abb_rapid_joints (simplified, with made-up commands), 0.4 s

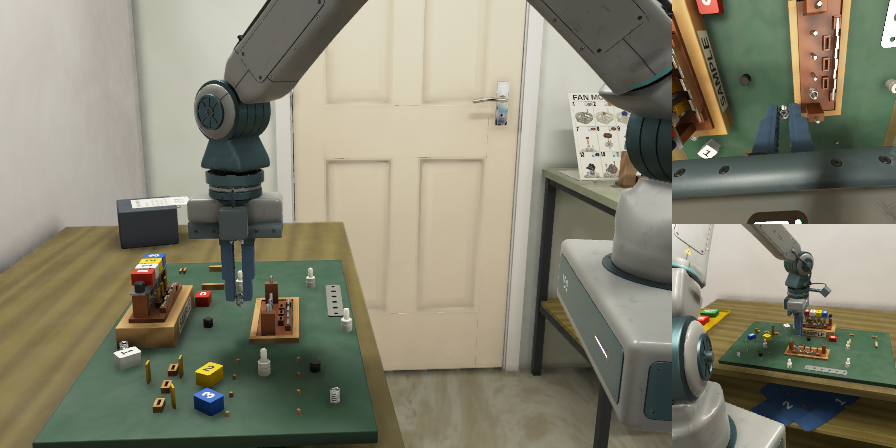R joints -31 46 -37 100 37 46 54, 585 40 74, 0 0 -100, -98 -20 -1, 10. Torso joints 522. Base. Camera 347 778 354, 15 -96 -25, -99 -15 0
MoveAbsJ [-30.9,45.8,-37.2,100.4,37.1,46.5,53.8], v10, fine, tool0;
g_MoveTo 10.1;
Set_torso [521.8];
Set_base [0.0,0.0,0.0];

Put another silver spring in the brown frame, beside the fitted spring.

MoveAbsJ [-28.3,43.2,-36.7,106.4,37.0,43.2,48.5], v150, fine, tool0;
g_MoveTo 8.6;
Set_base [-0.2,0.0,0.0];
